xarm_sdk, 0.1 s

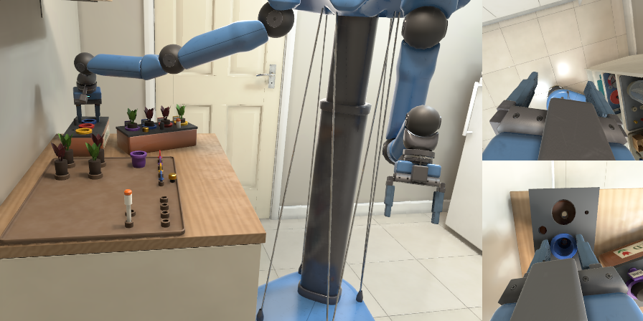R 201 -893 96, -21 -22 -95, -71 70 0, 53. L 410 273 77, 37 7 -93, 17 -99 -1, 94. Base. Camera 1378 248 495, -87 -37 -33, -41 91 5
right.set_servo_cartesian([201.2, -893.2, 95.6, -180.0, -17.8, -134.5])
right.set_gripper_position(475)
left.set_servo_cartesian([409.5, 273.2, 76.8, -179.7, -22.0, 9.8])
left.set_gripper_position(850)
base.move(0.0, 0.0, 0.0)

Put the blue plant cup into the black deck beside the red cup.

right.set_servo_cartesian([201.3, -893.4, 94.3, -180.0, -17.8, -134.4])
right.set_gripper_position(611)
left.set_servo_cartesian([409.7, 273.1, 76.8, -179.7, -22.0, 9.8])
